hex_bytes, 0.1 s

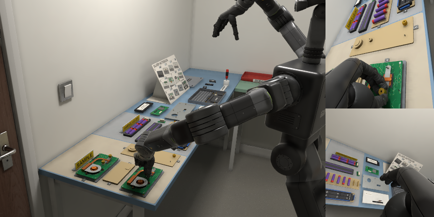R 286 173 1333, 0 100 0, -70 0 71, 96, tips 15 -12 123, 21 106 124, 4 106 125, -13 107 122, -28 104 102. L -42 690 1011, 1 100 0, 17 -1 -99, 5, tips 15 -37 124, 24 -58 125, 6 -57 125, -10 -43 56, -22 -41 51. Base. Camera 725, 1 37 93, 100 -3 0

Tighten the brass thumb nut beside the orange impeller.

8008008008008008000008008008008008008008008008008008008008008008008027FB7FA7FD8009F2FFF800800800800800800800800800800800800800800800800800800
